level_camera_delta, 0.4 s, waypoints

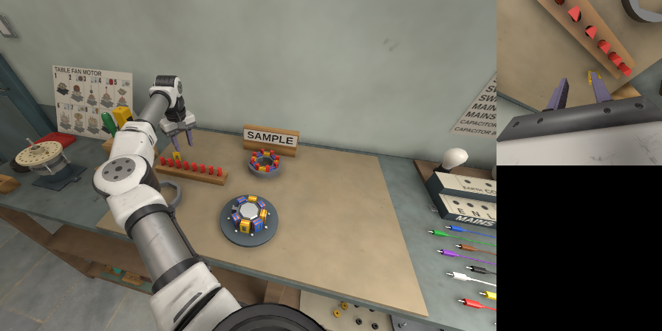R -243 464 618, -1 100 2, -76 0 -65, 42. Base. Head 14 43. Camera 552, 0 68 74, 100 0 0

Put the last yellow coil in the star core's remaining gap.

R500500500 B496545501 E500500
